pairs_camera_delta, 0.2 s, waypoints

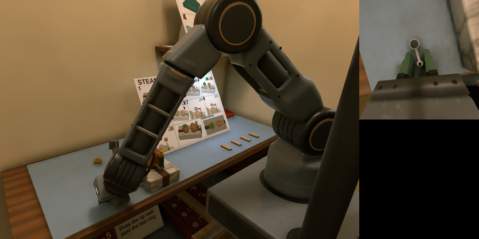R -181 197 609, -38 50 78, 84 -17 52, 25. Base. Camera 1291, 3 -93 -36

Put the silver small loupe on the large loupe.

position x=+0 y=+0 z=-1 rotation rx=+0.0 ry=-0.1 rz=+0.0 grip=-17 | base forward=+0 left=+0 turn_left=+0.0
